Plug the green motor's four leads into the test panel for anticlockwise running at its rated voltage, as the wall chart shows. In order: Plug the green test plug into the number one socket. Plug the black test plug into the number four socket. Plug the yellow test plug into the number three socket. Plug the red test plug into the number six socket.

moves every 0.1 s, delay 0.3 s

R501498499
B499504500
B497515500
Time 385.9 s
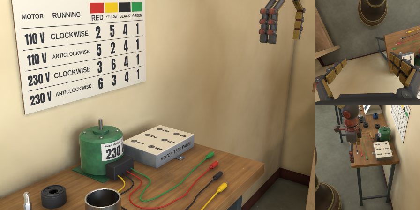C517 R587526496500600501423500437132e619381430

R500499498 B493529500
B491538500
B491540500
B492534501
B495522501
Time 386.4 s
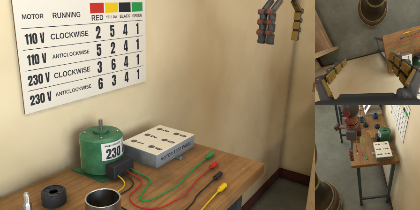C517 R582526488500600500423500437132e613380422

hold
hold
hold
hold
hold
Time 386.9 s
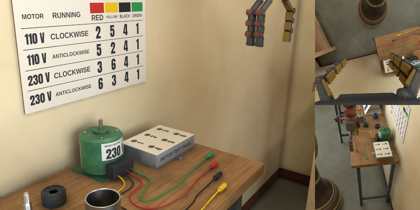C517 R575526480500600501423501436132e607381415

hold
hold
hold
hold
hold
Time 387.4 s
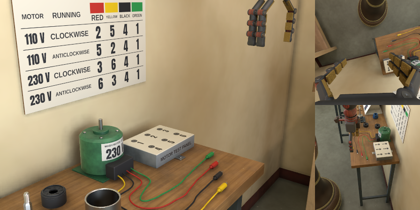C517 R575526480500600501423501436132e607381415

R495502496500506500460
R488507493501513500460
R481513490501517500460
R477518489501518500500
R474522488501519500500
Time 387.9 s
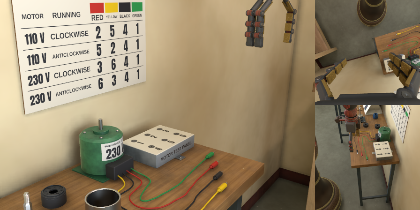C517 R573527479500600501418501443132e605381415

R474524489501519501460
R474526489501519501460
R475528488501519501460
R475530489501519501460
R476532490502519501460
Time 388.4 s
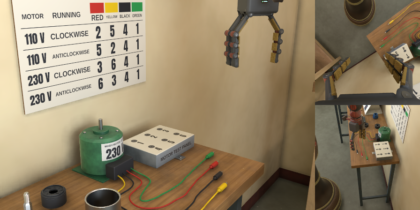C517 R558541473501600502403502477100e595388418

R478534490502520500460
R478534490501520500460
R480534492501519501460
R482535493501519501467
R484535494501519501500
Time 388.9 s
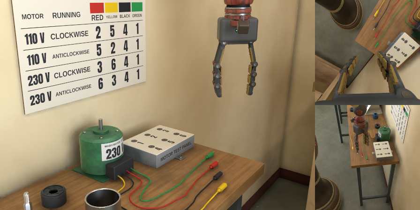C517 R547556469503600504400502508059e582400422

R486535495501520501500
R489535496502520501500
R492534497502519501500
R496528498501516501500
R498520499501513501500
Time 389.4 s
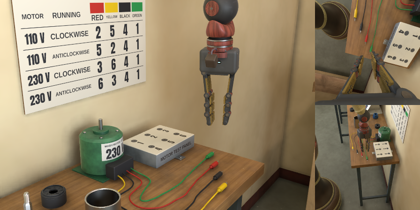C517 R538577466504600505410501544026e571414426

R500510500
hold
hold
hold
hold
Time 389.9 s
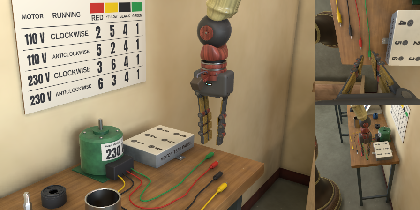C517 R536585466504600505418500557026e568422428

hold
hold
R502497500
hold
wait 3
R499506500500501500500
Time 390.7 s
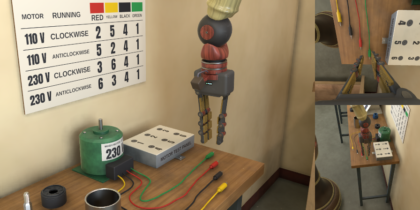C517 R536584466504600505418500557026e568422428

R496514499
R495519499500502501500
R495518500
R498514500501501501500
R500510499
R501507499
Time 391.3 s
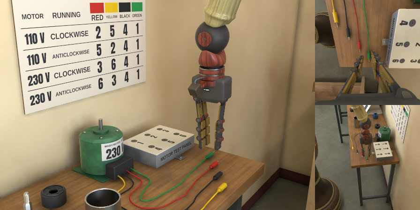C517 R534592466503600505419500559026e565428430

R501505500
R501503500
R501502500
hold
hold
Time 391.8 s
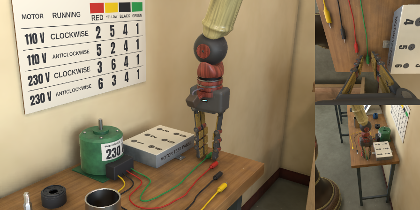C517 R534596466503600506419499559026e564432430

hold
hold
hold
R502499499
hold
hold
R502499499500500500474
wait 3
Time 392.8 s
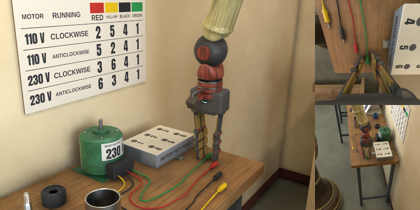C517 R534596466503600506419499559026e564432430

hold
hold
hold
hold
hold
hold
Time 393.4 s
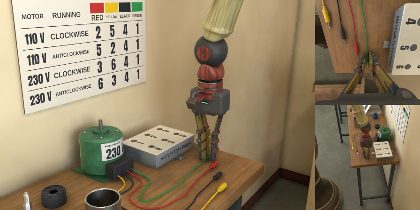C517 R534597466503600506419499559011e564433430

R501495500499501502500
R501490500498503505500
R499484501497505509500
R498480501497508512500
R496478502496509514500
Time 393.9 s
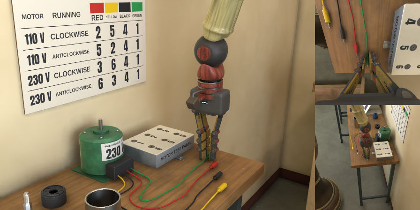C517 R534595465500600504420498560010e565431431

R493478502495510516500
R489479502495510517500
R487481501495511517500
R485482502495511517500
R483483502495510517500
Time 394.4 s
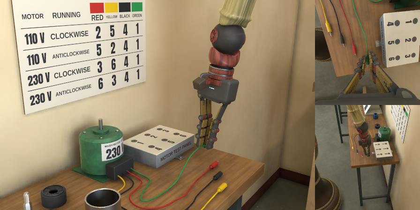C517 R531587466480598500431486571010e577425430

R482484502495510517500
R481486502495510517500
R479488502495511517500
R478489502495511517500
R477490501495511517500
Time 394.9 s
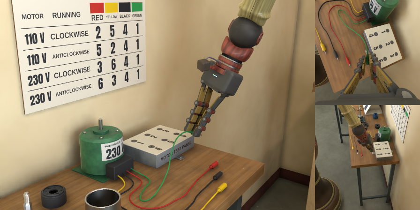C517 R522578468450587499453475584010e588429424

R477491501495510517500
R477492501495510517500
R477493501495510517500e497521503
R478495501496511517500e492520506
R478496501496511517500e489520509
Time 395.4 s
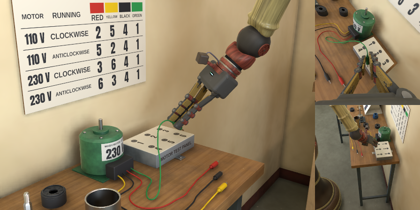C517 R511574469430572502474472593010e592437421

R478498500495511517500
R479499500495510517500
R480500501495510518500e484530506
R482501500495511517500
R482503501495511517500
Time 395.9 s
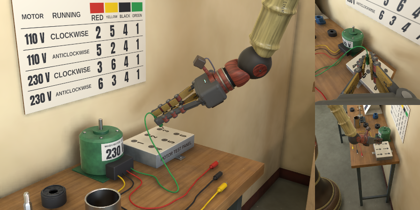C517 R498573470413547513502477597010e588447422

R484504500495510517500
R487505499495510517500
R489505500495511517500
R491506500496510516500
R495506499497508514500
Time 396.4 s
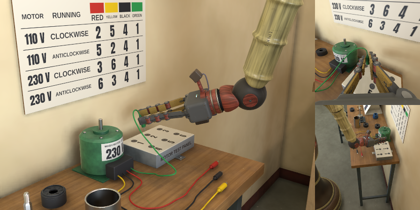C517 R490575471406523526524489596010e581463422

R498504498497505510500
R500501498498503505500
hold
R501498499
hold
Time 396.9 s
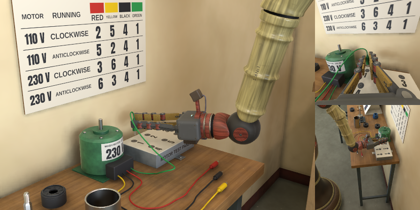C517 R487578472407506537537500593010e577476419

hold
hold
hold
hold
hold
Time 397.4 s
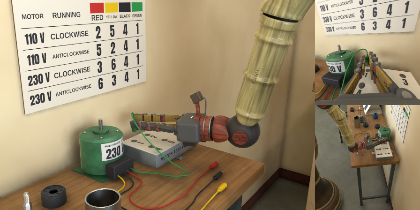C517 R486578471407506537537500593010e577476419

hold
R501499499501500501500
R501501499501500502500
R501503499
R502503499
R502503500
R502504500
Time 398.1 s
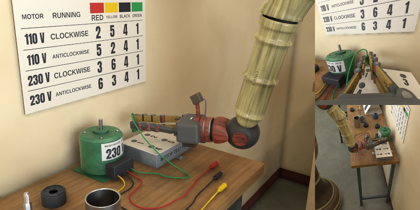C517 R486579471407504537537500593010e577478419

R501504500
R501503500
R501503500
R502504499
R502505499
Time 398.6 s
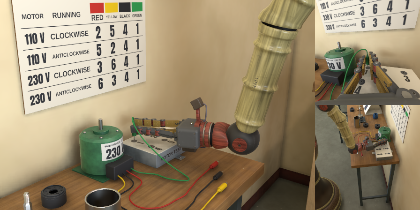C517 R486582471407504537537500593010e576481419

R502505499
R502506499
R502506498
R502507498
R502508498
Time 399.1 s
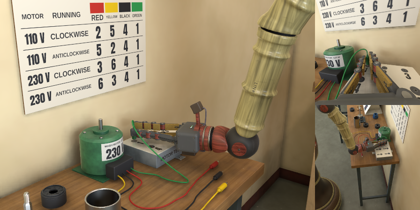C517 R486584471407504537537500593010e576484420

R503509498
R503509498
R503511498
R503513497
R503516497
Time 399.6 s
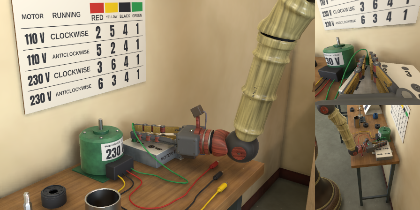C517 R486586471407503537537499593010e576486420

R500499501500500499500
hold
R501499500499500499500
R501499500
hold
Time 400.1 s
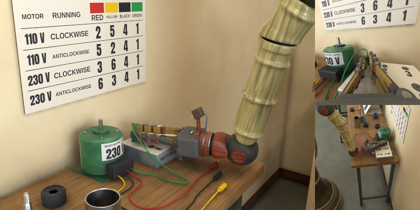C517 R486586471407501537537499593010e576487420

hold
R501498500
R501497500
hold
hold
R501498500500500500516
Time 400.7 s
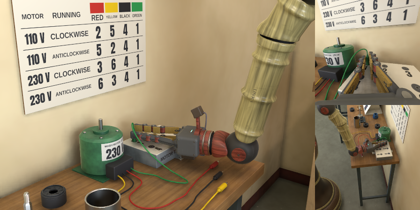C517 R486586471407502537537499593010e576486420

hold
R504495499501499498500
R508491497502497496500
R514487494503494491500
R520484491504492487500
R528480487505490485500
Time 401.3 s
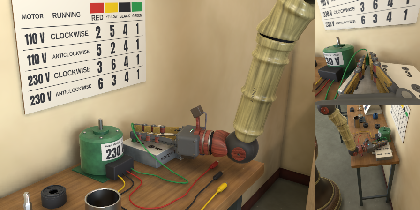C517 R487585471407505535535497594010e577484421

R532480483506489485500
R524487487505489484500
R518494489505489483500
R518495489505489483500
R521494487505489483500
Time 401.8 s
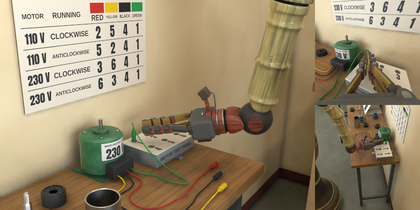C517 R498578465406527522518483597011e584462423

R524493485505489483500
R525493483505489483500
R525494483505489483500
R524496484504489483500
R523498484504489482500
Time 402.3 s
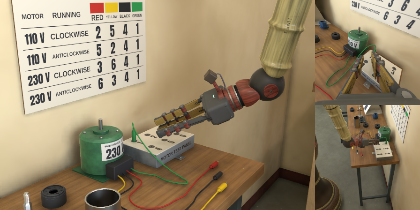C517 R506577460414550510496473596026e589443421

R523499484505489482500
R523500484505489482500
R523501484505489483500
R521503484504490483500
R521505485505490483500
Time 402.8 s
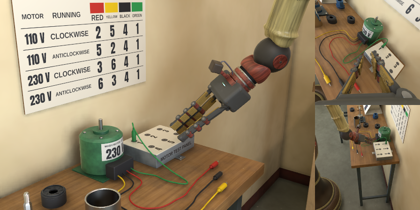C517 R518576452431572501470470591026e590429418

R519506486505489482500
R518507486505489482500
R516508487505489483500
R515510488505489483500
R513512490505489483500
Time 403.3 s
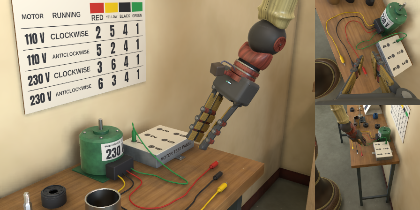C517 R527579444455589498447475581026e584420416

R511513491504490483500
R508512493503492486500
R505509495503494490500
R505507496503495492500
R505505497502496494500
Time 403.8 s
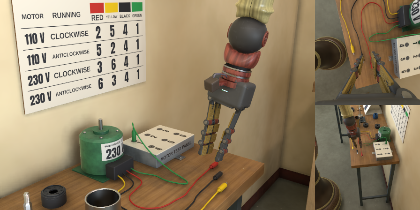C517 R533585439483599500428487568026e565416421

R505505497501498496500
hold
hold
hold
hold
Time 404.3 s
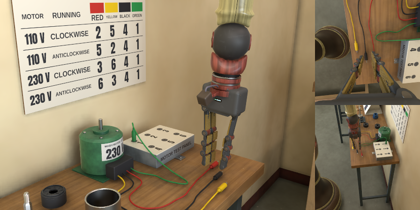C517 R534589438494600503422494563026e553417424

Re499503501
hold
Re503504498
Re504504497
Re506505496
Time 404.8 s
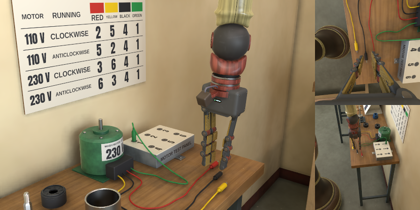C517 R534589438494600503422494563026e554417424

Re509506494
Re512507492
Re515508489
Re519509486
Re503504499
Re503504499
Re503504499
Re503505499
R503502497500499499500e496505501
R503508496501496494500
R503511497503494491500
R504510498
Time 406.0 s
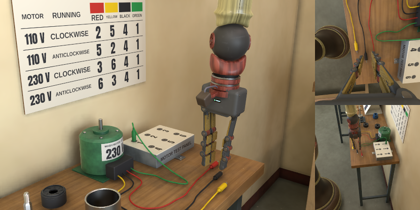C517 R534589438495600503422494562026e553417424

R503506501504496493500
hold
hold
hold
hold
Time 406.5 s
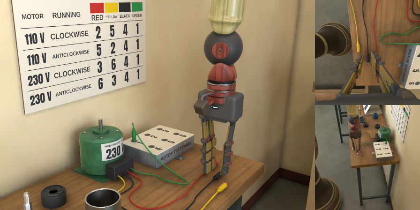C517 R534592437503600505418499558026e549420422

hold
hold
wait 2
R503499499
hold
hold
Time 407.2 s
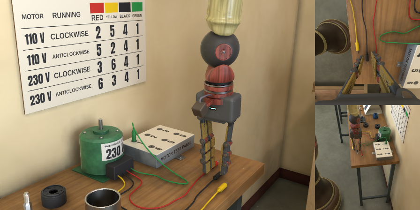C517 R534592438503600505419499558026e549420422

hold
R502504498501501500500
R502509497501502500500
R502511497
R503508498500501500500
R503505499
hold
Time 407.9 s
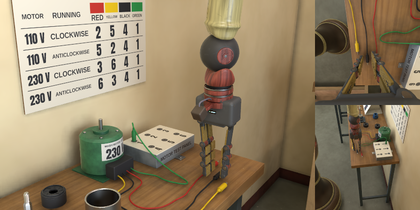C517 R534595437503600506420499559026e548423422

R502500499
hold
hold
R503499499500500501474
hold
hold
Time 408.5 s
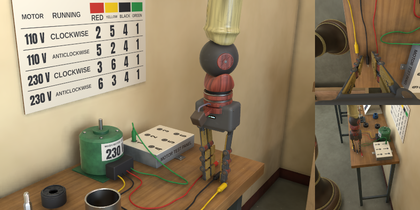C517 R534597437503600505420499560026e548425422

R502500499501500500500
hold
hold
hold
hold
